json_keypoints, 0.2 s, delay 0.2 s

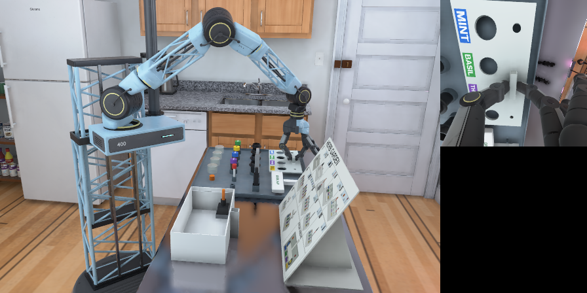R 434 643 963, -1 0 -100, 67 74 0, 7, tips 0 -18 175, 30 119 162, 0 13 177, -30 115 165. Camera 1557 -573 1538, -77 55 -31, 58 81 1
{"arm": {"points": [434.3, 642.7, 1083.0, 424.4, 632.4, 963.1, 442.8, 652.8, 962.9], "thumb": [0.0, -17.8, 175.4], "index": [30.3, 118.8, 162.0], "middle": [0.0, 12.9, 177.4], "ring": [-30.3, 114.7, 165.4]}}

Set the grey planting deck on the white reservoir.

{"arm": {"points": [439.5, 626.8, 1158.9, 432.1, 619.4, 1039.0, 445.6, 634.2, 1038.9], "thumb": [0.0, 6.2, 164.4], "index": [30.3, 106.9, 169.8], "middle": [0.0, -22.1, 158.4], "ring": [-30.3, 109.3, 169.6]}}
